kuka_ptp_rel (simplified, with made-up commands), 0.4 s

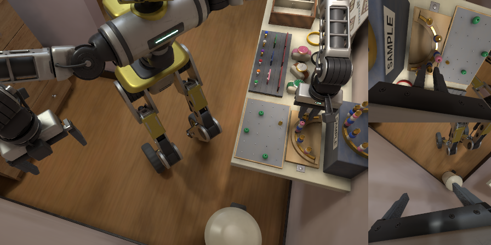R joints 36 115 -8 120 -56 104 -155, 252 -392 272, 0 0 -100, 0 100 0, 110. L joints 108 48 -115 96 -78 78 -7, 472 247 83, 0 0 -100, -78 -63 0, 19. Torso joints 355. Base. Camera 627 -238 812, -43 20 -88, 56 82 -9

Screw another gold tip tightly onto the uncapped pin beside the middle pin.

R: PTP_REL {A1 -0.12, A2 0.00, A3 0.14, A4 -0.03, A5 0.02, A6 0.02, A7 0.02}
L: PTP_REL {A1 0.29, A2 0.02, A3 -0.38, A4 0.04, A5 0.20, A6 -0.31, A7 30.57}
L: GRIP(11.1)
